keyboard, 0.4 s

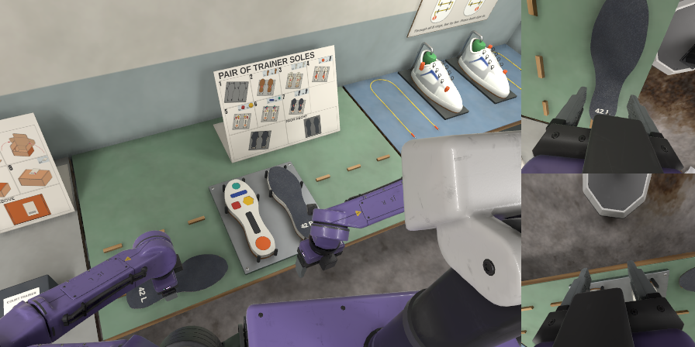R 182 881 388, 0 100 0, -92 0 -39, 68. L -189 913 355, -5 99 13, 42 14 -90, 76. Base. Camera 968, 4 79 61, 100 -5 0

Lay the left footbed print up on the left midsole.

L> f8
